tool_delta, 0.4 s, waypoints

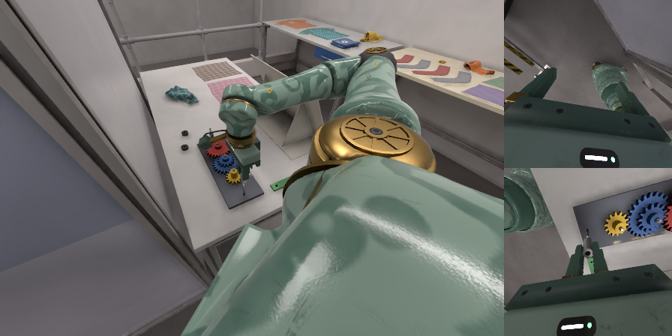R -25 407 346, 0 100 1, -46 -1 89, 17. L -489 284 -260, 0 100 1, 47 -1 88, 110. Base. Head -62 48. Camera 1383, 0 74 67, 100 0 0

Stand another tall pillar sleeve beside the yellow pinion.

R501499504500500500492 L500500500
